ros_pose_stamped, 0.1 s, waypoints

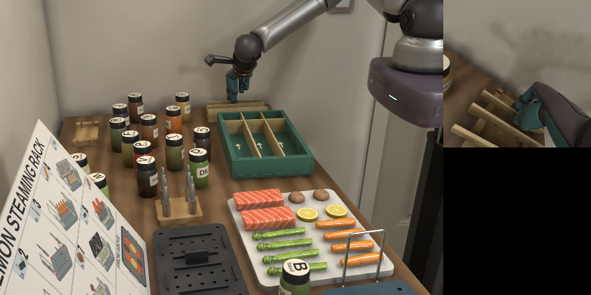R 427 -402 900, 0 -7 -100, 5 -100 7, 0, tips 15 37 125, 23 51 126, 6 52 125, -10 40 65, -22 39 59. Base. Camera 632 997 1408, -11 -90 -43, -99 12 1
pose: {position: {x: 0.4272, y: -0.4021, z: 0.8998}, orientation: {x: 0.999, y: 0.026, z: 0.000, w: 0.036}}
gripper: {position: 0.0000}
thumb: {thumb_x: 0.0146, thumb_y: 0.0365, thumb_z: 0.1251}
index: {index_x: 0.0234, index_y: 0.0511, index_z: 0.1258}
middle: {middle_x: 0.0062, middle_y: 0.0520, middle_z: 0.1252}
ring: {ring_x: -0.0098, ring_y: 0.0403, ring_z: 0.0653}
little: {little_x: -0.0215, little_y: 0.0390, little_z: 0.0589}
base: {forward: 0.0000, left: 0.0000, turn_left: 0.000}

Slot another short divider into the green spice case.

pose: {position: {x: 0.4271, y: -0.4020, z: 0.9071}, orientation: {x: 0.999, y: 0.026, z: 0.000, w: 0.036}}
thumb: {thumb_x: 0.0167, thumb_y: 0.0507, thumb_z: 0.1194}
index: {index_x: 0.0226, index_y: 0.0473, index_z: 0.1229}
middle: {middle_x: 0.0058, middle_y: 0.0470, middle_z: 0.1225}
ring: {ring_x: -0.0098, ring_y: 0.0403, ring_z: 0.0610}
little: {little_x: -0.0202, little_y: 0.0400, little_z: 0.0547}
base: {forward: 0.0002, left: -0.0003, turn_left: 0.000}
